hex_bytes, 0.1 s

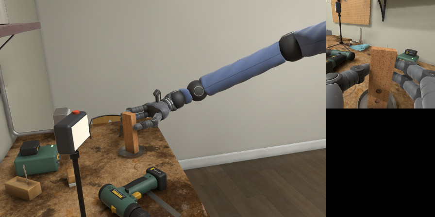R -131 381 1018, -65 10 -75, -76 -5 65, 42, tips 0 -31 176, 15 34 177, -15 32 178. Camera 1393, -1 31 95, 100 5 0

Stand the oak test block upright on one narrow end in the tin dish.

7DB7F37FE800800800D2D800800800800800800800800800
